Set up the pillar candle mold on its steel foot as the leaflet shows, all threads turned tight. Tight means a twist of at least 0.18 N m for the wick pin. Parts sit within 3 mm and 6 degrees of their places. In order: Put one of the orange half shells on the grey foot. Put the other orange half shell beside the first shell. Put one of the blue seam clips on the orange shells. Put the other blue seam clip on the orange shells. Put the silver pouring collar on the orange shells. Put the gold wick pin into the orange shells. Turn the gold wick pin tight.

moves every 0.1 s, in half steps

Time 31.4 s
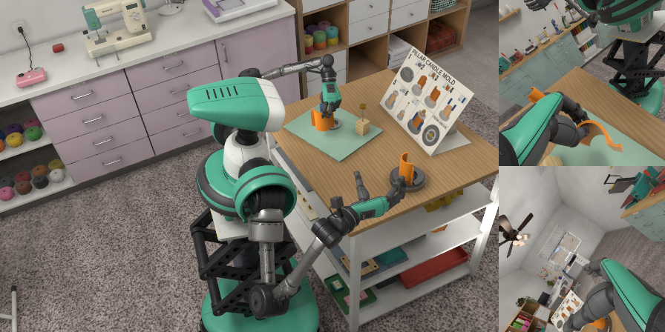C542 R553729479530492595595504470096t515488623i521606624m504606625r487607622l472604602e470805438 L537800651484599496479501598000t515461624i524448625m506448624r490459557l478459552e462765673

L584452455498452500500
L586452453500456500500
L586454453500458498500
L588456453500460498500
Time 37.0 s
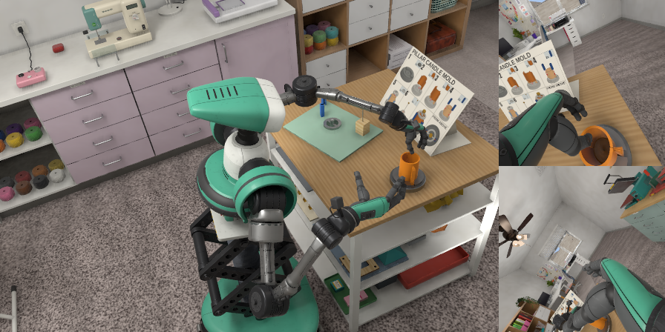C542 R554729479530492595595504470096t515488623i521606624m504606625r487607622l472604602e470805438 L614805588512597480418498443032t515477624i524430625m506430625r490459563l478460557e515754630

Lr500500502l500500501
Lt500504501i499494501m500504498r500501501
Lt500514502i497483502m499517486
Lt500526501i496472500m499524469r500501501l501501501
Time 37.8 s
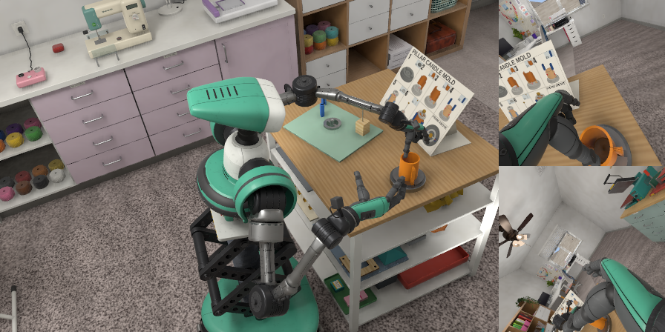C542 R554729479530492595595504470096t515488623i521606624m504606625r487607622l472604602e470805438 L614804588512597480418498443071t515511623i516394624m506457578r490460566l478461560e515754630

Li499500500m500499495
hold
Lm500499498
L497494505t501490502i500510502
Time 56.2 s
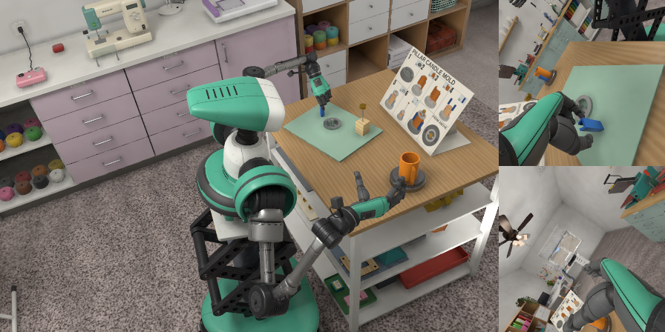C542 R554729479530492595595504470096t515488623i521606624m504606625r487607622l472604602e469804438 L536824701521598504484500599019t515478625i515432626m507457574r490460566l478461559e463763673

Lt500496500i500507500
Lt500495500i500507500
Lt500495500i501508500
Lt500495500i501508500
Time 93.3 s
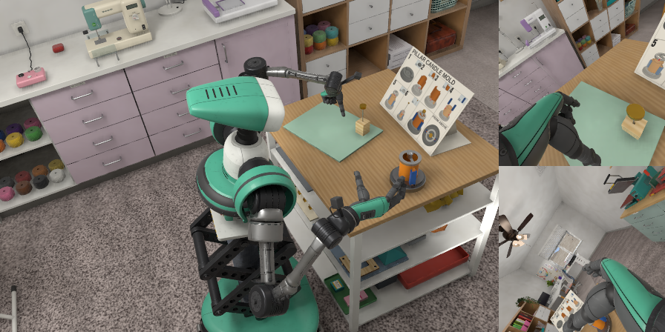C542 R553729479530492595595504470096t515488623i521606624m504606625r487607622l472604602e470805438 L551802663519598497521493403070t515511623i515396624m506456574r490460566l479461560e468753672

R496462499500500498500e531484516 L500460500e497516494
R496452499e526470514 L498450498e499508490
R498450500e524464511 L498450498e502506488
R502456500e520464509 L500458498e504508485
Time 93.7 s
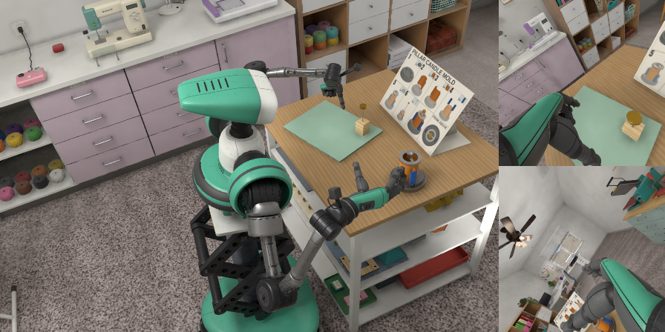C542 R552718479530492595595503470096t515488623i521606624m504606625r487607622l472604602e477799441 L550791663520598497521493402070t515511623i515396624m506456574r490460566l479461560e468756670

R506468501500500502500e510470513 L502472500e503514481
Re508486515 Le504520485
R502498502 L502502502
R502502502 L502504500500500500500
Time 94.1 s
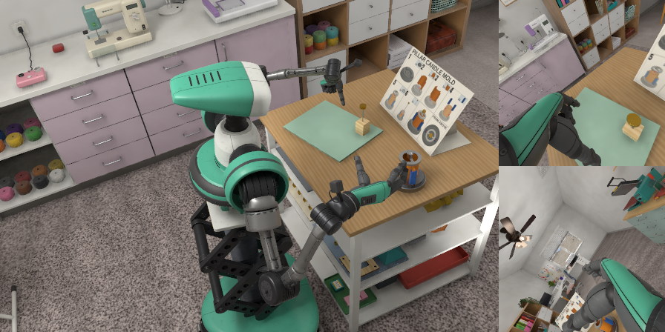C542 R553715479530492595595504470096t515488623i521606624m504606625r487607622l472604602e478795444 L551788664520598497521493403070t515511623i515396624m506456574r490460566l479461560e468759667

hold
hold
hold
B500496495
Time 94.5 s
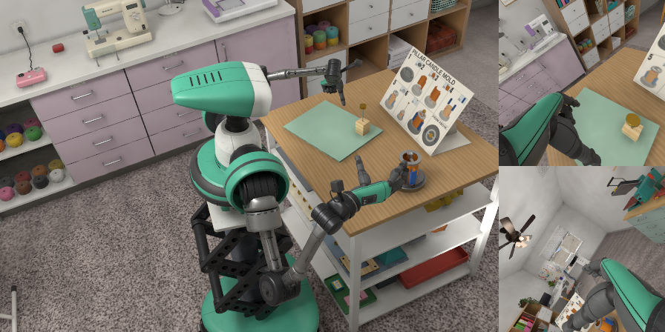C542 R554715479530492595595504470096t515488623i521606624m504606625r487607622l472604602e479795443 L551788663520598497521493402070t515511623i515396624m506456574r490460566l479461560e469759667

B500487482
B500477467
B500467453
B500458442
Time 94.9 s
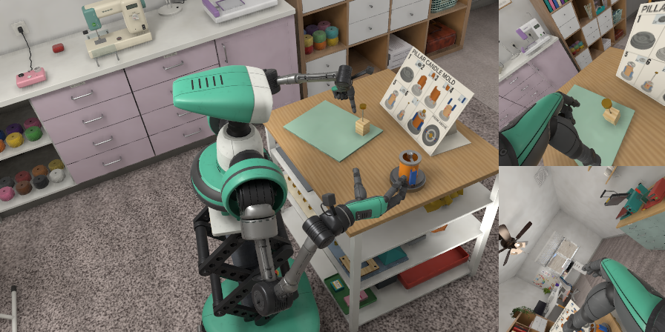C542 R549714462539492592592504461096t515488623i521606624m504606625r487607622l472604602e471795432 L564788645520598495512492401070t515511623i515396624m506456574r490460566l479461560e482759655

B499453434
B499452431
B499452432
B499455437
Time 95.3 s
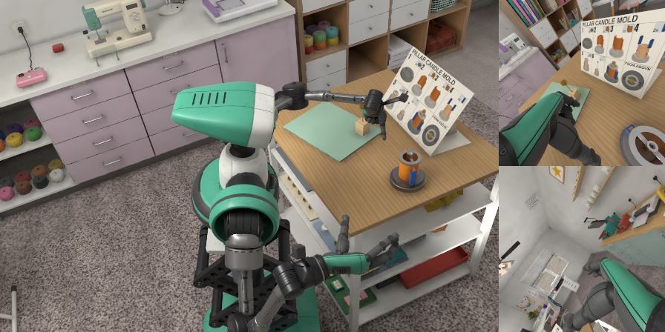C542 R534715421557492582582504444096t515488623i521606624m504606625r487607622l472604602e452795408 L586788598518598492492493401070t515511623i515396624m506456574r490460566l479461560e508759625

B499462445
B500470458
L499500508 B500480473
B500492488
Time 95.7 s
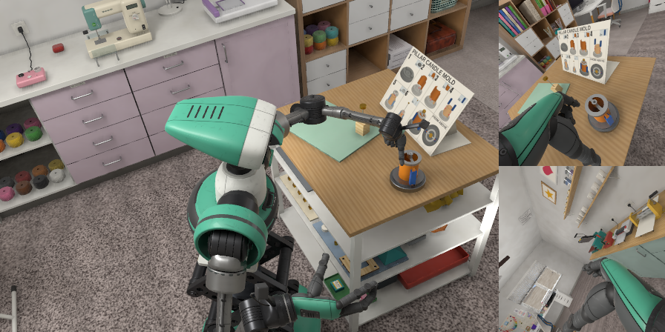C542 R520715396567492574574504433096t515488623i521606624m504606625r487607622l472604602e437795396 L594788565517598490479494402070t515511623i515396624m506456574r490460566l479461560e521759604

hold
hold
hold
hold
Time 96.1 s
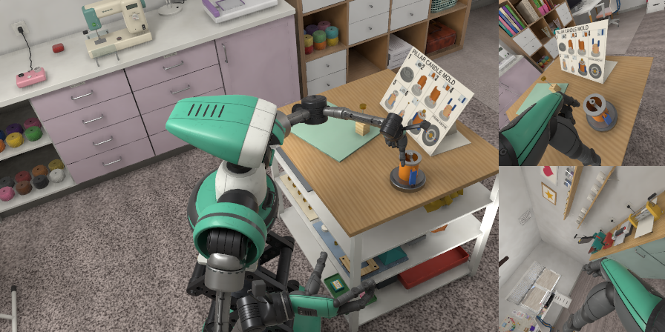C542 R520714398567492574574504433096t515488623i521606624m504606625r487607622l472604602e436795396 L594788566517598489478493403070t515511623i515396624m506456574r490460566l479461560e521758603

hold
hold
hold
hold
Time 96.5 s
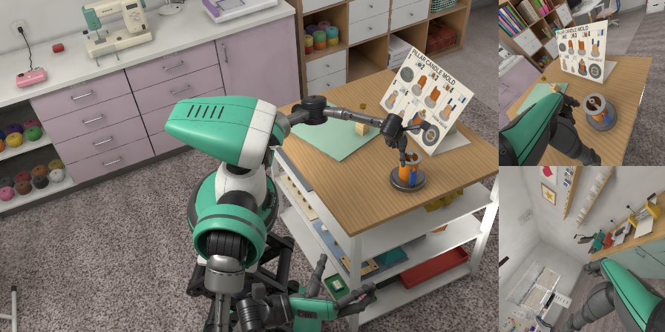C542 R520715397567492574574504433096t515488623i521606624m504606625r487607622l472604602e436795395 L594788566517598489478493403070t515511623i515396624m506456574r490460566l479461560e521758603

Li502499500m500500504
Li504499500m499495523
Lt500501500i507498500m499478542
Li507498500m500446545
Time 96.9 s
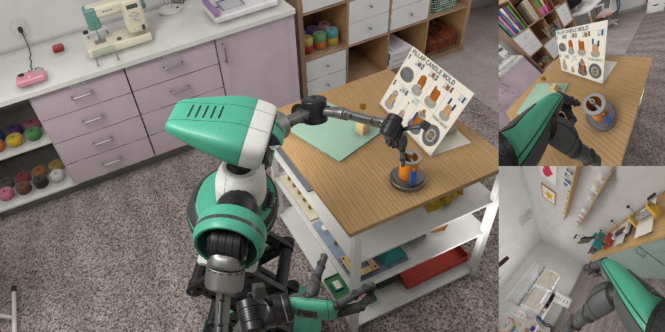C542 R520715397567492574574504433096t515488623i521606624m504606625r487607622l472604602e436795396 L594788565517598489478493403072t515511623i519396625m505452597r490460566l479461560e521758603

Lt500501500m501447529
Lm502459509
Lm501482500
hold
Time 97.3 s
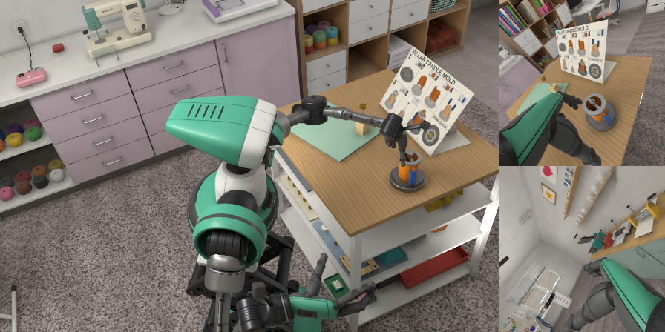C542 R520715397567492574574504433096t515488623i521606624m504606625r487607622l472604602e436795396 L594788566517598489478493403096t515512623i523395624m506397626r490460566l479461560e521758603

L498498502502500500500t500498501i500503501m500503500
L496492513509494495500t500492501i500509501m500511500e497482508
L492486529515488490500t500489501i500512501m500512500e492466517
L488484554516486487500t500487501i500510500m500512500e478470530
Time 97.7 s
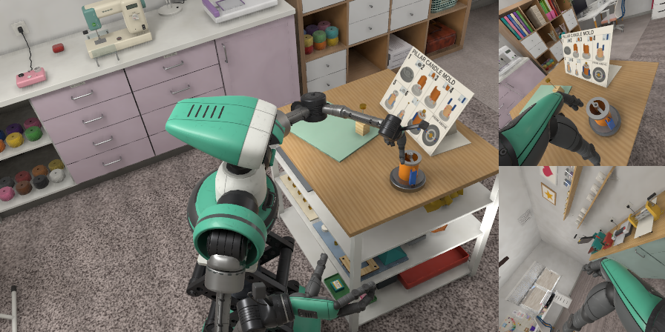C542 R520715397567492574574504433096t515488623i521606624m504606625r487607622l472604602e436795396 L594786569521598496483500402088t515506624i523404626m506404625r490460566l479461560e520755605

L485488577515488490500i500509500m500512500e463480538
L483494591511488492500i500510500m500506500
L482498598507490495500t499497498i500503500m500505500
L480502598506492497500t499493499i500502499m500503500
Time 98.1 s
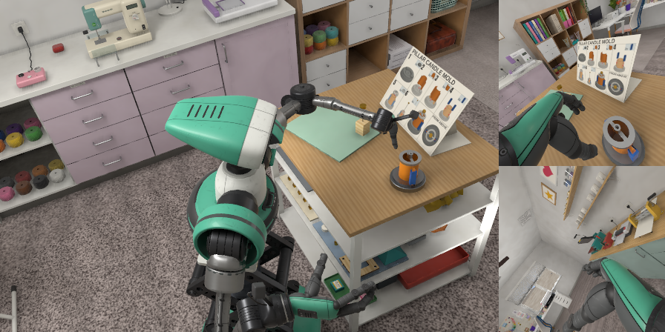C542 R520715397567492574574504433096t515488623i521606624m504606625r487607622l472604602e436795396 L590785588527596507491509401067t515496625i523415626m506414625r490460566l479461560e510751614

L482502598506492499500t500497500i500502500
L484502597504490499500t500496500
L484504597502492500500t500497500i500502500m500502500
L482506600500492502500t500491500i500503500m500505499r500499498l500499498
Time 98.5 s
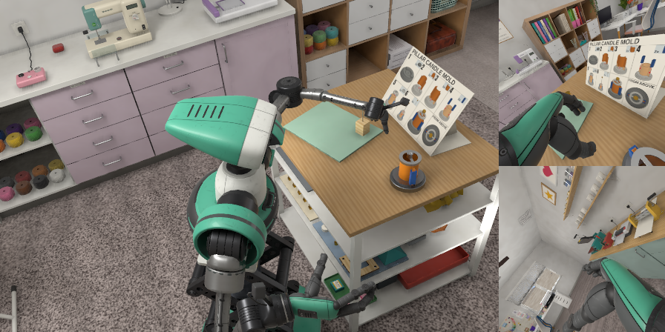C542 R520715397567492574574504433096t515488623i521606624m504606625r487607622l472604602e436795396 L586786610527596511498512401059t515491625i523416626m506417626r490460566l479461560e498747621

L482508600500492502500t500499500i501500500m500501500r500499500l500499500
L484506597501492504500m500498500
L484506595499494504500i500499500r500500501l500501501
L486508595497494507500
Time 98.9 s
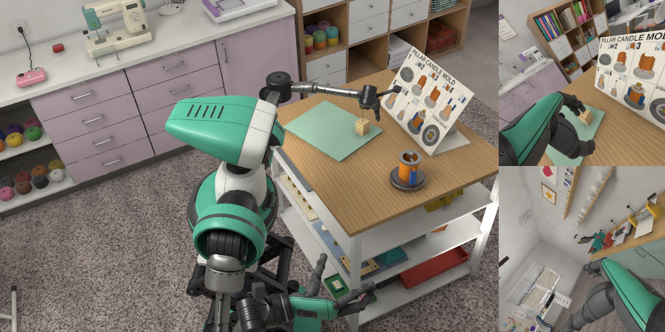C542 R520715397567492574574504433096t515488623i521606624m504606625r487607622l472604602e436795396 L583787631524596512503511401057t515489625i524417626m506417625r490459566l479460560e490743624

L486510597497492507500
L484514599493490509500
L484516597492490513500
L489518589490490516500
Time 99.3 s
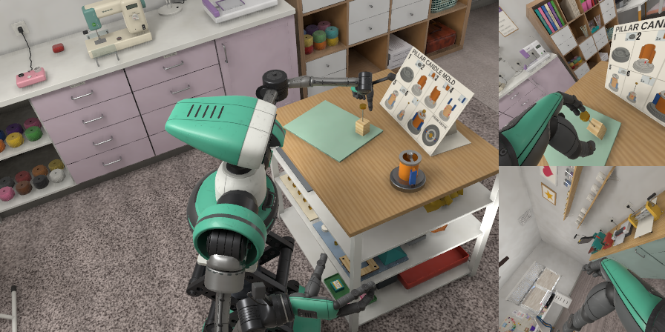C542 R520715397567492574574504433096t515488623i521606624m504606625r487607622l472604602e436795396 L579790653516598508509507401058t515490625i523417626m506416625r490460566l478461560e488742625

L491520574488488518500
L495518549488490518500
L499516522490492516500
L501508506495496509500
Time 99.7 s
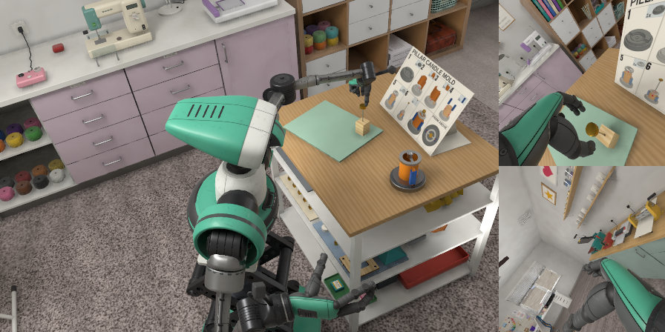C542 R520715397567492574574504433096t515488623i521606624m504606625r487607622l472604602e436795396 L577795664503600500515499401058t515490625i523417626m506416625r490460566l478461560e495746622

hold
L498498500
hold
hold
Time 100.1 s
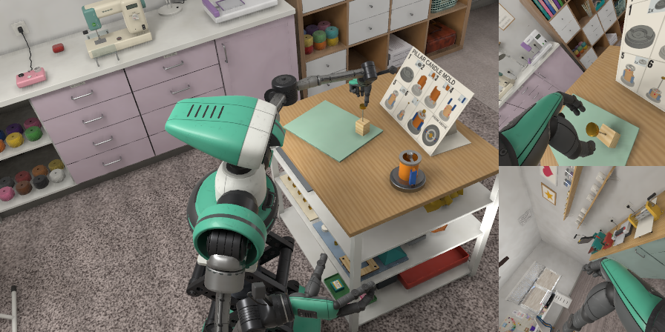C542 R520715397567492574574504433096t515488623i521606624m504606625r487607622l472604602e436795396 L577795664502600499516499401058t515490625i523417626m506416625r490460566l478461560e496746622

hold
L502500498
L501500496
hold
hold
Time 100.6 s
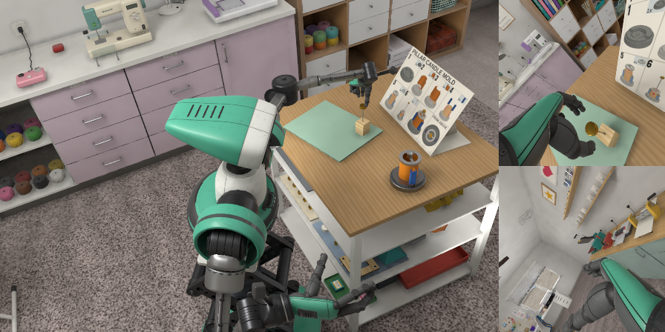C542 R520715397567492574574504433096t515488623i521606624m504606625r487607622l472604602e436795396 L577795664502600499516499401058t515490625i523417626m506416625r490460566l478461560e496746622

hold
L500512500t500495500i500505500m500505500
L498524500
L498530500500500502500t500495500m500505500
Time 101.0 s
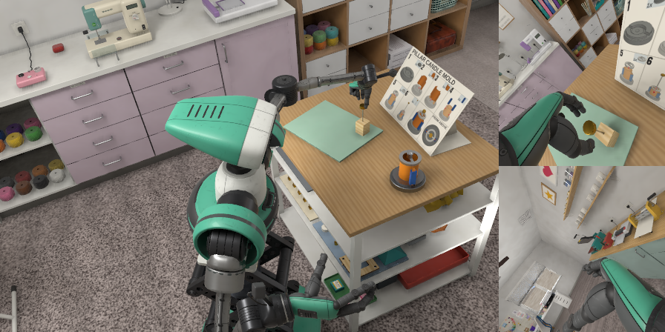C542 R520715397567492574574504433096t515488623i521606624m504606625r487607622l472604602e436795396 L577799664501600499516499401050t515486625i523421626m506421625r490460566l478461560e496746622

L500528500t500496500i500505500m500505500
L500524498t500496500i500505500m500505500
L500518500t500496500i500506500m500505500
L500510500t500496500i500506500m500505500
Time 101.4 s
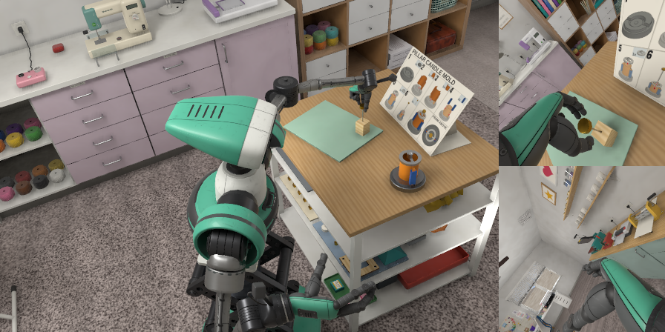C542 R520715397567492574574504433096t515488623i521606624m504606625r487607622l472604602e436795396 L577803664501600499516499401040t515482625i523427626m506426625r490460566l478461560e496748622

Lt500496500i500506500m500505500
Lt500496500i500506500m500505500
Lt500495500i500506500m500505500
Lt500495500i500506500m500505500
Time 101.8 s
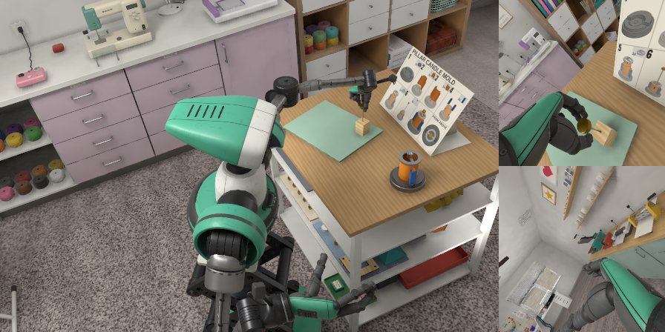C542 R520715397567492574574504433096t515488623i521606624m504606625r487607622l472604602e436795396 L577804664501600500516499401028t515477625i523434626m506432625r490460566l478461560e496748622

Lt500495500i500506500m500505500
Lt500498500m500505500
Lt500500499i500501500m500505500
Lt500492498i500504499m500502499
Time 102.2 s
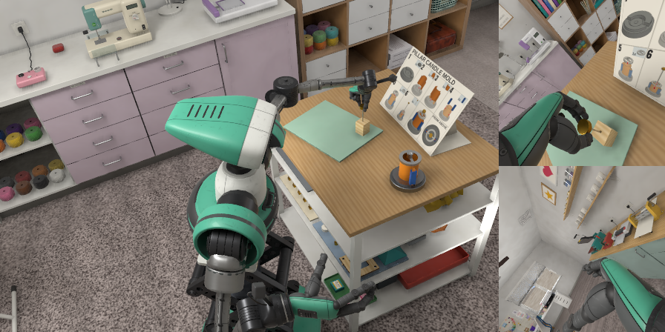C542 R520715397567492574574504433096t515488623i521606624m504606625r487607622l472604602e436795396 L577804664501600500516499401025t515477625i524437626m506437626r490460566l478461560e496748622

L500498500t501484496i499507497m500504497r500500497l501499498
L500490500
L500480500i499507498r500500497l501499497
L500472500m500505498r500500497l501500497
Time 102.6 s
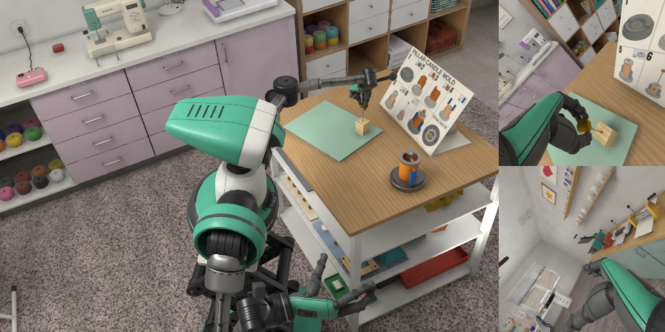C542 R520715397567492574574504433096t515488623i521606624m504606625r487607622l472604602e436795396 L577801664501600500516499401023t515474624i524437626m507436625r490460563l479460557e496747622

L500464500r500500497
L498458500t502485497i498508498m499507498r500500497l500500498
L498456500t502483496i498509497r500500497l500500498
L500456500t502482495i498510497m499508497l500500498
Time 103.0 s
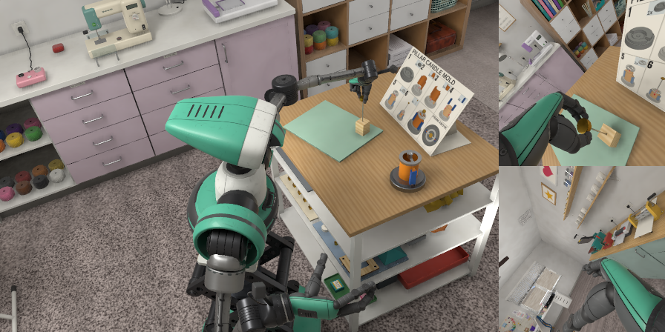C542 R520715397567492574574504433096t515488623i521606624m504606625r487607622l472604602e436795396 L577792664501600499516499401022t515474624i524437626m506436625r490460559l479460554e496746622

L500456498r500499497l500499498
L500462498l500499498
L500470500
L500484500
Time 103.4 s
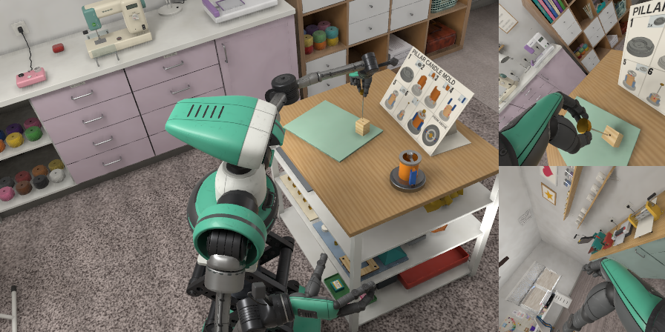C542 R520715397567492574574504433096t515488623i521606624m504606625r487607622l472604602e436795396 L577785664501600499516499401022t515474624i524437626m506436625r490459557l479459552e496745622

Lr499499499l500499499
hold
hold
L508484483500498500500r500498499
L515468461500496500500
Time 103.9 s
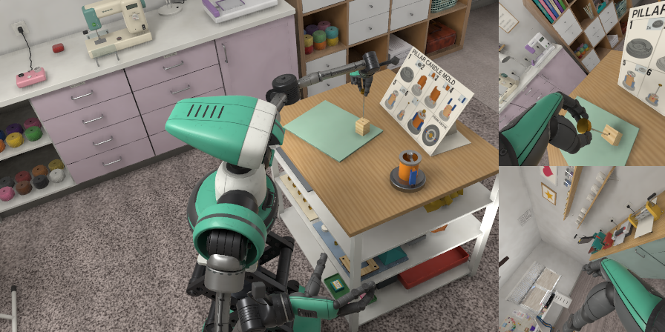C542 R520714397567492574574504433096t515488623i521606624m504606625r487607622l472604602e436795396 L578783661501600499517499401022t515474624i524437626m506436625r490457556l478458551e497745622

L523464436500496500500
L530464419500496500500
L535468408500496500500
L537470408
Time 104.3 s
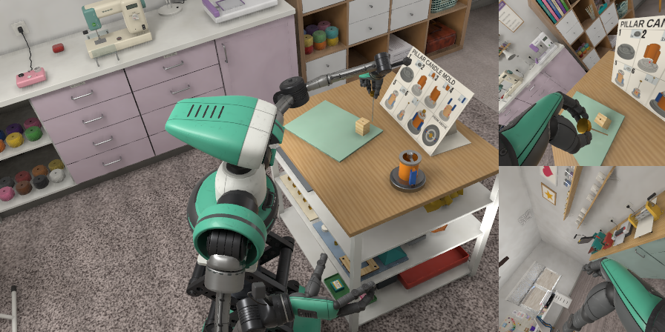C542 R520715397567492574574504433096t515488623i521606624m504606625r487607622l472604602e436795396 L584776643501600500520499402022t515474624i524437626m506436625r490457556l478458551e504747618

L532474416500498500500e541492476
L528480427e530468481
L526482429500498500500e528452482
L530480419e536448472
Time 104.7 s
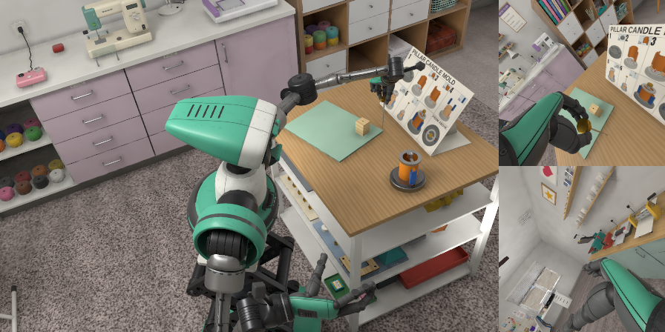C542 R520715397567492574574504433096t515488623i521606624m504606625r487607622l472604602e436795396 L591771627501600500521500402022t515474624i524437626m506436625r490457556l478458551e512741613

Re498498502 L533478408498498500500e541444462
L536478404498496500500e546446455
Re500502498 L537480406500496500500e547454447
L536482404e548458438
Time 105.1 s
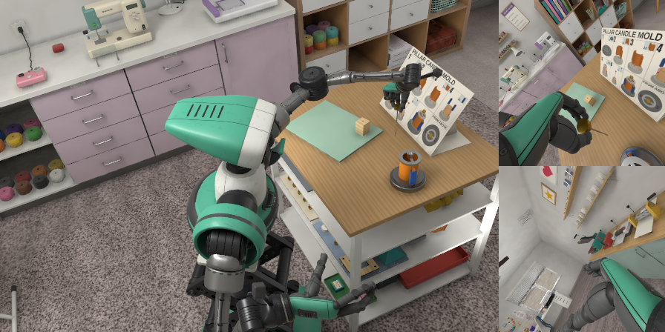C542 R520715397567492574574504433096t515488623i521606624m504606625r487607622l472604602e436795396 L599767605501600500523499403022t515474624i524437626m506436625r490457556l478458551e521730604

L536486404500498500500e547464432
L533490410500496500500e544476431
L529496421500496500500e537486436
L520506442e525490452
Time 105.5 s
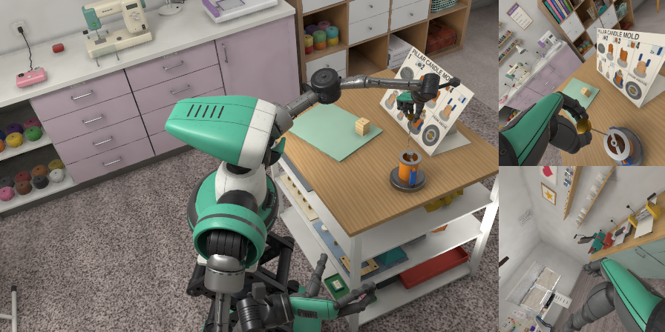C542 R520715397567492574574504433096t515488623i521606624m504606625r487607622l472604602e436795396 L606766587501600500526500403022t515474624i524437626m506436625r490457556l478458551e531724589

L513510464500498500500e517492465
L506506485e508496483
L501500496
hold
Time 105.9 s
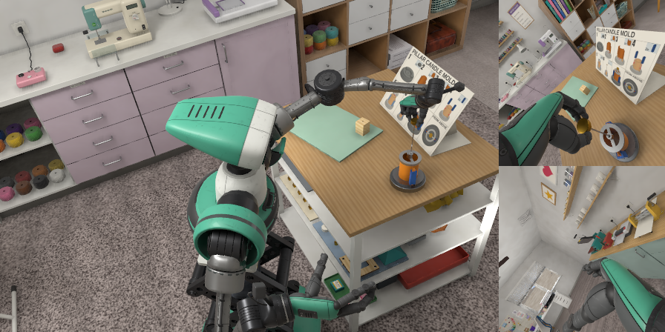C542 R520715397567492574574504433096t515488623i521606624m504606625r487607622l472604602e436795395 L608767584501600500526500404022t515474624i524437626m506436625r490457556l478458551e533723584

hold
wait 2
L500502500i498511496
L500506500
L500508500
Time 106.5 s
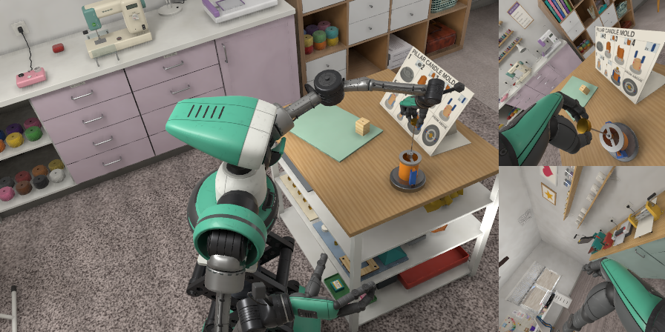C542 R520715397567492574574504433096t515488623i521606624m504606625r487607622l472604602e436795395 L608768584501600500526500404022t515474624i524437626m506436625r490457556l478458551e533724585

L498508500
L498508500
L500510500
L500510500
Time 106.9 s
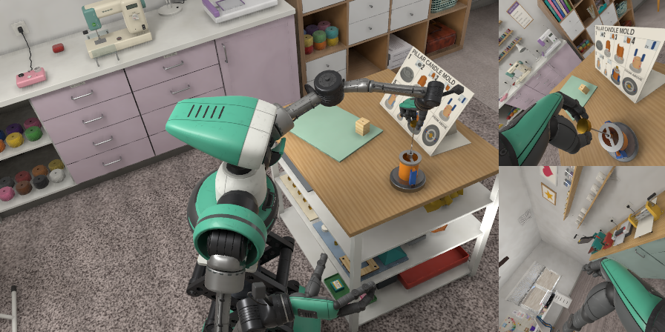C542 R520715397567492574574504433096t515488623i521606624m504606625r487607622l472604602e436795395 L607770584501600500526500404022t515474624i524437626m506436625r490457556l478458551e533725585

L500508500
L500508500
L500508500
L498506500
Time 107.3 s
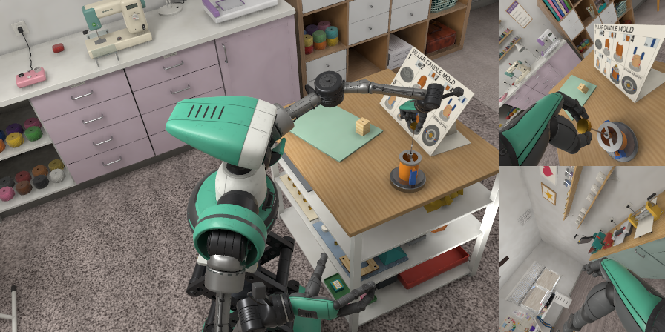C542 R520715397567492574574504433096t515488623i521606624m504606625r487607622l472604602e436795395 L608772584501600500526500404022t515474624i524437626m506436625r490457556l478458551e533725585

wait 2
L500498500
hold
L500502500
L500518500
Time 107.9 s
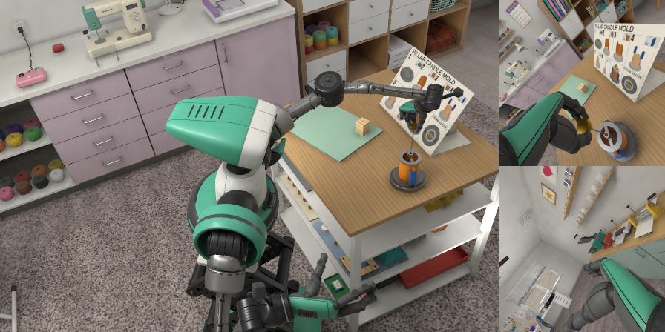C542 R520715397567492574574504433096t515488623i521606624m504606625r487607622l472604602e436795395 L608773584501600500526500404022t515474624i524437626m506436625r490457556l478458551e533726585

L500534500
L500548500
L500556500
L498560500
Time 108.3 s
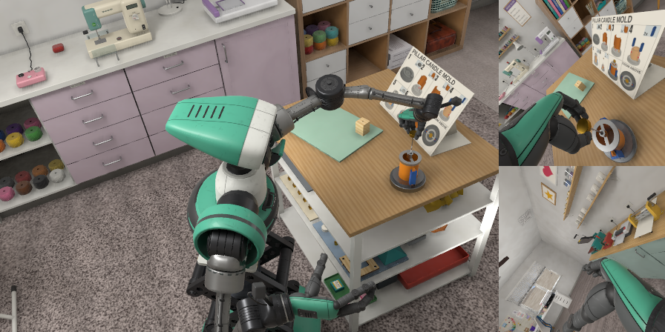C542 R520715397567492574574504433096t515488623i521606624m504606625r487607622l472604602e436795395 L608783584501600500527500404022t515474624i524437626m506436625r490457556l478458551e534730586

L500560500e504520499
L500558500e504518497
L500552500e504518497
L498542500e502516500
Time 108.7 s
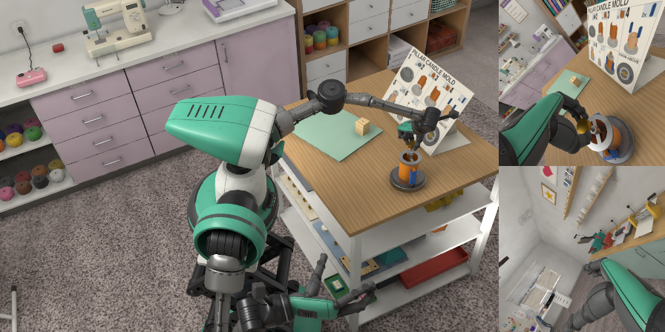C542 R520715397567492574574504433096t515488623i521606624m504606625r487607622l472604602e436795396 L608796584501600500527500404022t515474624i524437625m506436625r490457556l478458551e534735586

L500528500
L500518500
L500512500
L500510500
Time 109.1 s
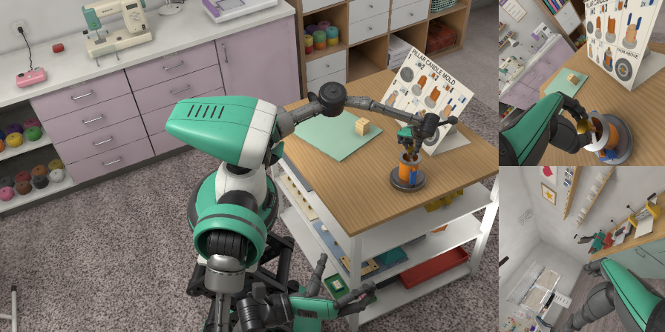C542 R520715397567492574574504433096t515488623i521606624m504606625r487607622l472604602e436795395 L608801584501600500527500404022t515474624i524437625m506436625r490457556l478458551e535737586

L500510500
hold
hold
L500502500
hold
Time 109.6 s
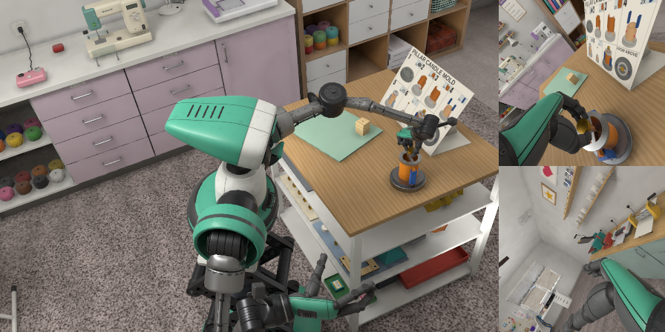C542 R520715397567492574574504433096t515488623i521606624m504606625r487607622l472604602e436795395 L608802584501600500527500404022t515474624i524437625m506436625r490457556l478458551e535737586

L500502500500502500500
L500502500500510500500
L500502500500522500500
L500502500500540500500
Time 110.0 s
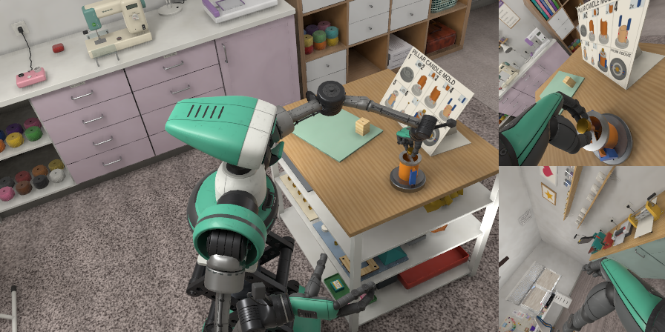C542 R520715397567492574574504433096t515488623i521606624m504606625r487607622l472604602e436795395 L608802583501600500515500401022t515474624i524437625m506436625r490457556l478458551e534737588

L500502500500556500500
L500502502500574500500e460482558
L500502502500588500500
L500502500500594502500
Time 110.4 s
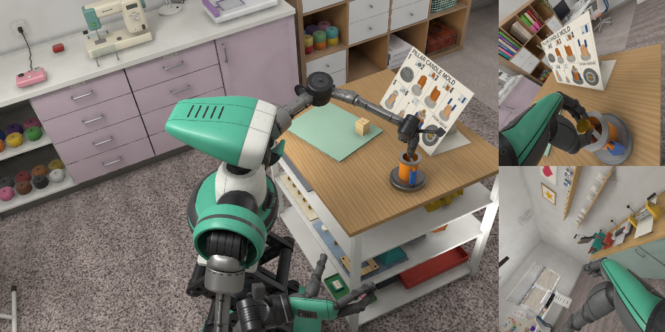C542 R519715397567492574574504433096t515488623i521606624m504606625r487607622l472604602e436795395 L608802583501600499459500409022t515474624i523437625m506436625r490457556l478458551e526734600

L500502500500594502500
L500502502498594500500
L498502502498594500500e437510554
L498502500500594498500
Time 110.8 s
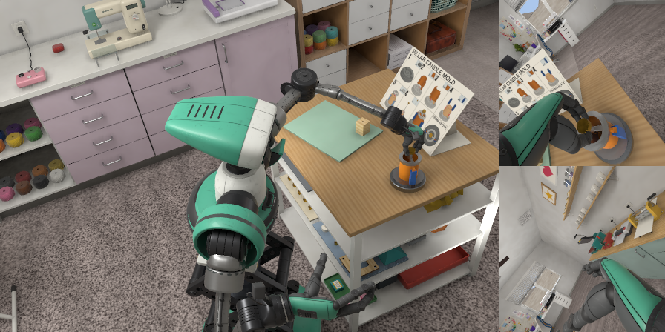C542 R519714397567492574574504433096t515488623i521606624m504606625r487607622l472604602e436795396 L608802583500600499410499457022t516474624i524437625m506437625r490457556l478458551e513736612

L498502500500594498500t500482496m501507498
L498502500500588500500
L498502502500584500500
L498504502498582500500
